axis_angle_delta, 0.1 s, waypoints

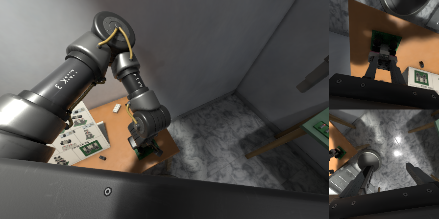R 371 -351 521, 0 0 -100, 18 -98 0, 110. L 322 126 153, 19 15 -97, -62 78 0, 31. Camera 120 6 739, 55 6 -83, 10 -99 0

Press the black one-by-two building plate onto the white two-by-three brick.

right position: -0.1 0.0 0.0
left position: 0.2 0.2 -2.5; rotation: -0.09 0.04 1.00 0.7; gripper: 0.0
